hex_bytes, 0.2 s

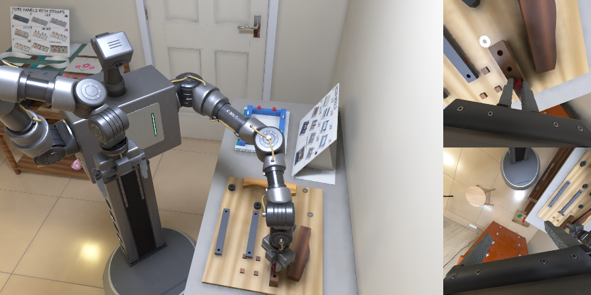R -278 787 723, 0 100 0, 82 0 58, 110. L 174 1210 714, 0 100 0, 63 0 -78, 17. Base. Camera 1282, -1 67 74, 100 1 0

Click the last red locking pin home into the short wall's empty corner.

800800800800800800000800800800800800800EC4800800800
